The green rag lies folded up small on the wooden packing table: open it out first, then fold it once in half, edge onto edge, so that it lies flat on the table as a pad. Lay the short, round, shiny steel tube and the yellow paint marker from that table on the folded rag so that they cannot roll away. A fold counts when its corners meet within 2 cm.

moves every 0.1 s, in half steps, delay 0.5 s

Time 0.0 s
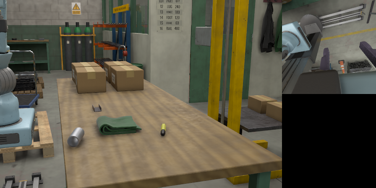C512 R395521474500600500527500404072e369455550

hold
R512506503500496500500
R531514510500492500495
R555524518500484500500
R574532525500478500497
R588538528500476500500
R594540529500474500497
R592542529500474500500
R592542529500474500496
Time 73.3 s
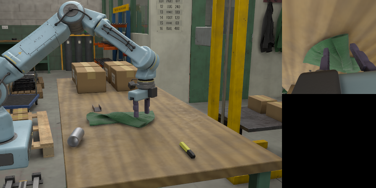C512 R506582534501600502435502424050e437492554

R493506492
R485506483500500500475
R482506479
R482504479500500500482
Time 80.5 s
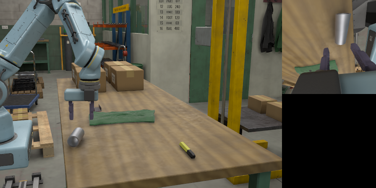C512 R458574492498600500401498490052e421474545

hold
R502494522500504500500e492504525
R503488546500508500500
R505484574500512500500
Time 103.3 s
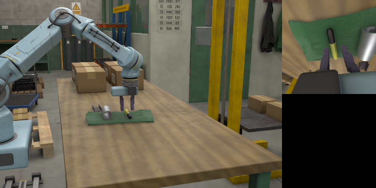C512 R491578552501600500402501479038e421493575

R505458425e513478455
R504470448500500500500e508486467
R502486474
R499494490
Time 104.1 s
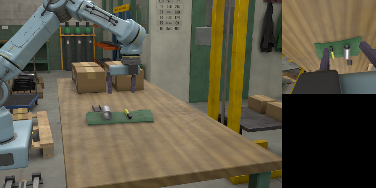C512 R493557521500600500402500479071e424481556

hold
hold
hold
hold
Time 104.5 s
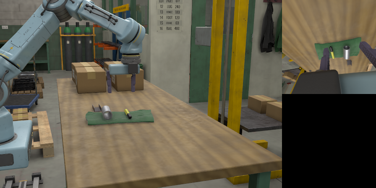C512 R493557520500600500402500479071e424481556

hold
hold
hold
hold
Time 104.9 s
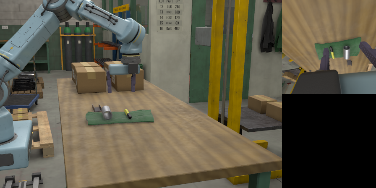C512 R493557520500600500402500479071e424481556

hold
hold
hold
hold
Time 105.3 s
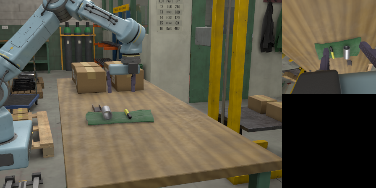C512 R493557521500600500402500479071e424481556

hold
hold
hold
hold
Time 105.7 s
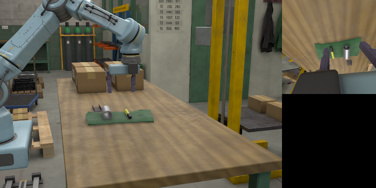C512 R493557521500600500402500479071e424481556

done
